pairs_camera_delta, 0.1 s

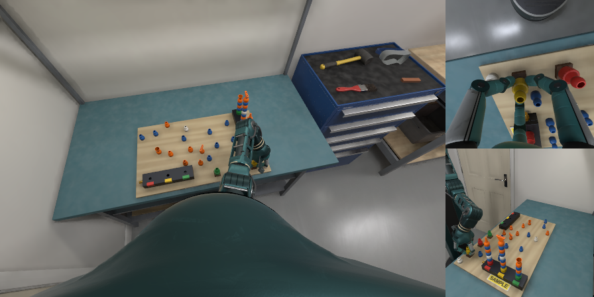R 150 70 892, 0 51 86, -88 -41 25, 21, tips 0 -18 151, 17 10 151, -17 10 151. Base. Camera 850, 0 -51 -86

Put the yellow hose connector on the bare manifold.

position x=+0 y=-8 z=-14 grip=-15 thumb thumb_x=+0 thumb_y=+20 thumb_z=-11 index index_x=-25 index_y=-15 index_z=-17 middle middle_x=+25 middle_y=-15 middle_z=-17
